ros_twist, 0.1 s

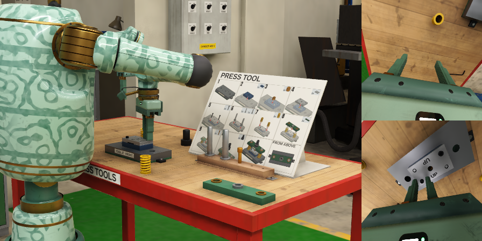R 349 -8 68, -2 -1 -100, 9 100 -1, 20. L 431 303 159, -1 0 -100, -97 -26 0, 72. Base. Camera -397 -1616 439, 47 87 -18, 88 -47 0

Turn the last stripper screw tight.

right_twist: {linear: {x: 0.002, y: 0.000, z: 0.005}, angular: {x: 0.05, y: 0.02, z: 2.11}}
right_gripper: {position: 0.020}
left_twist: {linear: {x: 0.000, y: 0.000, z: 0.000}, angular: {x: 0.00, y: 0.00, z: 0.00}}
left_gripper: {position: 0.072}
cmd_vel: {linear: {x: 0.000, y: 0.000}, angular: {z: 0.00}}
